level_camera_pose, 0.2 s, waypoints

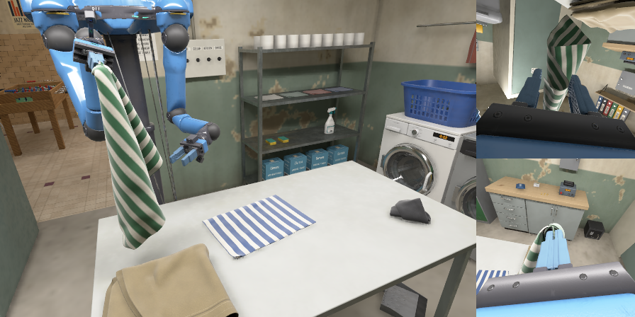R -350 48 720, 45 28 -85, -80 -30 -52, 2. L -228 392 925, -47 20 -86, 88 0 -48, 45. Base. Camera 1476, -1 39 92, 100 3 0
R413512430545528415420470448002 L443598481453520414588500452045 B500500500

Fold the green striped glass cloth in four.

R412512430534529411414471458000 L441598482458520411590500457045
